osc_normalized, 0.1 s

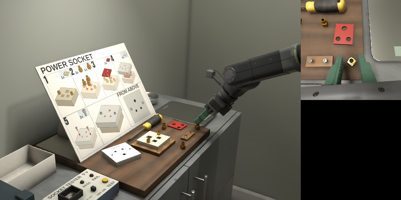R 657 77 68, 57 24 -78, 39 -92 0, 28. Camera -58 892 550, 72 -59 -36, -63 -78 1

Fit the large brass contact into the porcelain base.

[0.015, 0.002, -0.019, 0.000, 0.000, 0.000, 0.49]
